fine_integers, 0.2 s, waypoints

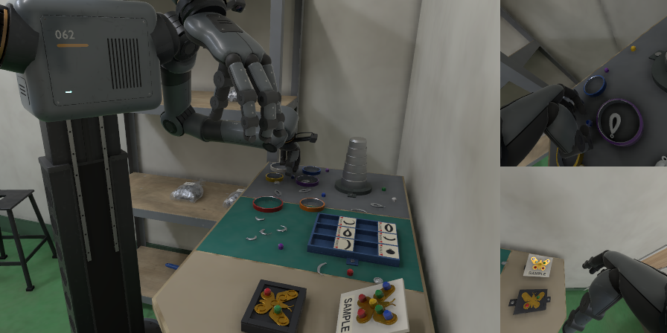R 586 17 333, 0 0 -100, 100 0 0, 96, tips 17 -13 122, 29 106 123, 6 107 125, -18 107 121. L 174 546 15, -1 0 -100, 59 -81 0, 9, tips 18 -28 107, 26 -64 109, 6 -44 75, -13 -40 67. Base. Camera 972 -285 440, -73 60 -33, 63 77 1
58623,1723,33322,-22214,-22213,4,9600,1685,-1271,12193,2906,10596,12350,560,10700,12461,-1797,10679,12108,17399,54571,1475,29866,9734,-148,946,1752,-2797,10730,2553,-6420,10867,560,-4366,7476,-1310,-4014,6657,0,0,0

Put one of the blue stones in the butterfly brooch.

58626,1709,33317,-22215,-22214,1,9600,1682,-1267,12195,2905,10593,12350,560,10697,12462,-1797,10676,12109,17394,54580,604,29863,9723,-135,953,1742,-2856,10733,2556,-6350,10896,560,-4368,7488,-1312,-4014,6668,3,1,-4
